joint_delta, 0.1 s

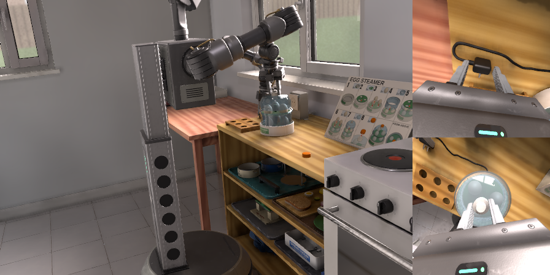R joints 110 4 -103 105 -65 4 -33, 486 28 206, 18 18 -97, 72 -69 0, 33. L joints 94 33 -121 78 -69 18 -39, 541 338 37, -19 -2 -98, 10 -99 0, 55. Torso joints 728. Base. Camera -300 -1758 557, 22 94 -27, 96 -26 -9

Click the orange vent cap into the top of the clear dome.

R485498492500505482498496 L500500500501501499500500 B500500500
